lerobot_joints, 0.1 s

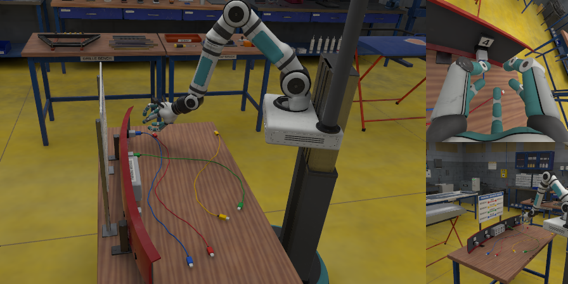R joints 3 40 124 12 -41 105, 672 -60 129, 82 -17 -55, -36 -89 -26, 50, tips 0 -33 147, 32 -10 147, 19 27 147, -19 26 146, -31 -11 147. Torso joints 786. Base. Camera 311 1442 910, 4 -87 -50, -99 -8 7
{"j1.pos": 2.6, "j2.pos": 40.3, "j3.pos": 123.7, "j4.pos": 11.7, "j5.pos": -40.9, "j6.pos": 104.7, "grip.pos": 31, "thumb_x.pos": 0.0, "thumb_y.pos": -32.8, "thumb_z.pos": 146.6, "index_x.pos": 31.7, "index_y.pos": -10.4, "index_z.pos": 146.6, "middle_x.pos": 19.4, "middle_y.pos": 26.8, "middle_z.pos": 147.0, "ring_x.pos": -19.0, "ring_y.pos": 26.4, "ring_z.pos": 146.5, "little_x.pos": -31.3, "little_y.pos": -10.6, "little_z.pos": 147.0, "t1.pos": 786.2, "forward.pos": 0.0, "left.pos": 0.0, "turn_left.pos": 0.0}

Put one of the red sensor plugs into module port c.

{"j1.pos": -2.5, "j2.pos": 41.2, "j3.pos": 120.9, "j4.pos": 35.8, "j5.pos": -39.6, "j6.pos": 95.2, "grip.pos": 31, "thumb_x.pos": 0.0, "thumb_y.pos": -32.7, "thumb_z.pos": 146.6, "index_x.pos": 31.8, "index_y.pos": -10.4, "index_z.pos": 146.6, "middle_x.pos": 19.4, "middle_y.pos": 26.9, "middle_z.pos": 146.9, "ring_x.pos": -19.1, "ring_y.pos": 26.4, "ring_z.pos": 146.4, "little_x.pos": -31.5, "little_y.pos": -10.6, "little_z.pos": 146.9, "t1.pos": 786.2, "forward.pos": 0.1, "left.pos": 0.0, "turn_left.pos": 0.0}
